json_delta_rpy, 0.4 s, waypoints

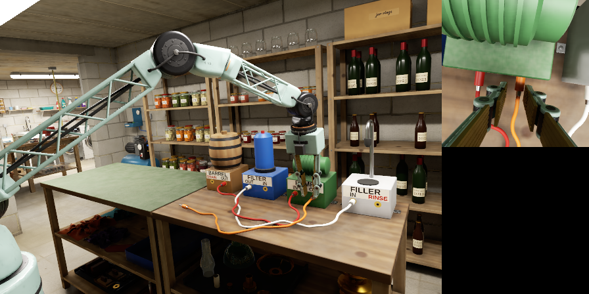R 917 -535 882, 16 0 -99, 0 -100 0, 32. Base. Camera -120 -923 1263, 78 60 -17, 60 -80 -8

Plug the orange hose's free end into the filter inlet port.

{"arm": {"position": {"x": -69.6, "y": 127.4, "z": 34.8}, "rotation": {"roll": 0.0, "pitch": -0.1, "yaw": 23.9}}, "base": {"forward": 0.0, "left": 0.1, "turn_left": 0.0}}
